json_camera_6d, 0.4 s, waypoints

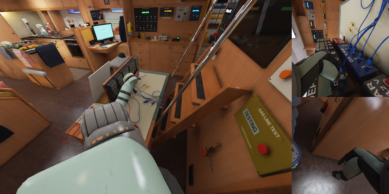R 294 859 353, 3 73 68, 79 -43 43, 13, tips 13 22 105, 13 57 105, 6 37 62. L -171 -88 789, -63 42 65, -27 67 -69, 3, tips 13 -28 104, 14 -50 105, 6 -37 53. Base. Head 62 42. Camera 1488, -3 -73 -68
{"right": {"position": [0.294, 0.859, 0.353], "rotation": [-0.610, -0.526, 0.593, 0.792, -0.430, 0.433], "gripper": 0.013, "thumb": [0.013, 0.022, 0.105], "index": [0.013, 0.057, 0.105], "middle": [0.006, 0.037, 0.062]}, "left": {"position": [-0.171, -0.088, 0.789], "rotation": [0.725, 0.612, 0.314, -0.269, 0.672, -0.690], "gripper": 0.003, "thumb": [0.013, -0.028, 0.104], "index": [0.014, -0.050, 0.105], "middle": [0.006, -0.037, 0.053]}, "base": [0.000, 0.000, 0.000], "head": [1.084, 0.731]}

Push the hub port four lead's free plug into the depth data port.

{"right": {"position": [0.295, 0.859, 0.352], "rotation": [-0.610, -0.525, 0.594, 0.792, -0.431, 0.432], "gripper": 0.013, "thumb": [0.013, 0.021, 0.105], "index": [0.013, 0.057, 0.106], "middle": [0.006, 0.037, 0.062]}, "left": {"position": [-0.182, -0.088, 0.790], "rotation": [0.725, 0.612, 0.317, -0.265, 0.672, -0.691], "gripper": 0.000, "thumb": [0.018, -0.063, 0.083], "index": [0.021, -0.014, 0.081], "middle": [0.006, -0.037, 0.053]}, "base": [0.000, 0.000, 0.000], "head": [1.084, 0.731]}
